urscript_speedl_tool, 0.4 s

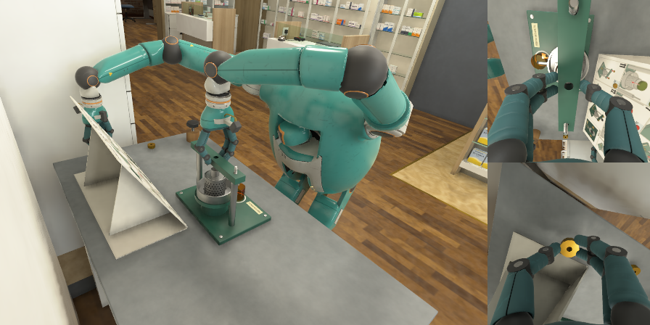R -464 527 924, -1 100 -1, 34 1 94, 20, tips 0 -20 145, 12 16 146, -12 17 146. L -42 403 685, 0 100 0, -79 0 -61, 30, tips 0 24 146, 12 -23 147, -12 -23 147. Base. Camera 590, 4 52 85, 100 -8 0

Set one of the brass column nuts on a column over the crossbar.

speedl(in_tool([0.001, -0.003, -0.266, 0.00, -0.02, -0.02]), a=5) # right
rq_move(245) # right
set_thumb([0.000, 0.008, -0.005]) # right
set_index([0.000, -0.008, -0.005]) # right
set_middle([0.000, -0.006, -0.003]) # right
speedl(in_tool([0.075, 0.011, -0.076, 0.00, 0.00, -0.15]), a=5) # left
rq_move(155) # left
set_thumb([0.000, 0.023, 0.001]) # left
set_index([0.000, -0.021, 0.001]) # left
set_middle([0.000, -0.019, 0.001]) # left
set_base([0.000, 0.000, 0.000])
